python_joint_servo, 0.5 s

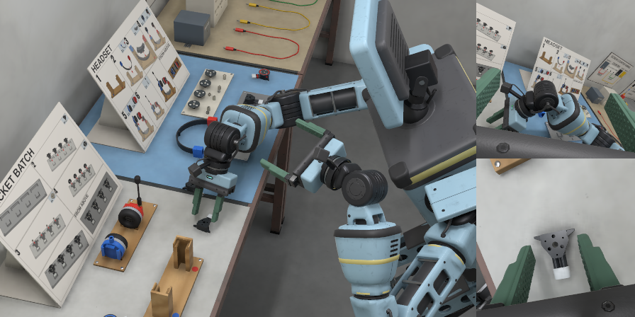R joints 104 12 -59 77 -115 84 -4, 640 2 43, 22 37 -90, 86 -51 0, 46. L joints 98 48 -16 135 -107 63 49, 479 149 393, 67 -74 -7, -67 -64 36, 110. Torso joints 266. Base. Camera 684 1286 1350, -7 -75 -66, -100 7 3
right.servo_j([1.821, 0.218, -1.027, 1.348, -2.012, 1.460, -0.078])
right.gripper.move(0.046)
left.servo_j([1.703, 0.838, -0.288, 2.354, -1.876, 1.093, 0.859])
left.gripper.move(0.110)
torso.move(0.266)
base.move(0.000, 0.000, 0.000)

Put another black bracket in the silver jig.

right.servo_j([1.798, 0.188, -1.046, 1.294, -2.035, 1.414, -0.091])
